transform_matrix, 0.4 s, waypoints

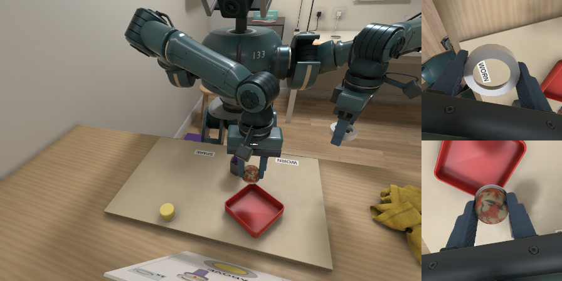R 462 52 124, -1 0 -100, 0 -100 0, 36. L 364 267 180, 0 0 -100, 82 -57 0, 58. Base. Camera 836 33 509, -77 -15 -61, -16 99 -5
right matrix: 1.000 -0.003 -0.012 0.462 -0.003 -1.000 0.003 0.052 -0.012 -0.003 -1.000 0.124; gripper: 0.036
left matrix: 0.568 0.823 -0.003 0.364 0.823 -0.568 -0.002 0.267 -0.003 -0.002 -1.000 0.180; gripper: 0.058
base: 0.000 0.000 0.000

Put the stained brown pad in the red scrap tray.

right matrix: 1.000 -0.002 -0.003 0.499 -0.002 -1.000 0.007 0.065 -0.003 -0.007 -1.000 0.085; gripper: 0.030
left matrix: 0.568 0.823 -0.004 0.364 0.823 -0.568 -0.003 0.267 -0.004 -0.002 -1.000 0.180; gripper: 0.048
